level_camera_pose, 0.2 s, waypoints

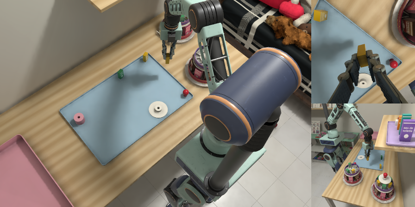R 83 1198 950, -3 99 -12, 100 4 7, 18. Base. Camera 1374, 2 87 49, 100 -2 0
R521800487497599488600504507018 B500500500

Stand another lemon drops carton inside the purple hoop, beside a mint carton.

R533793487500599488599502516017
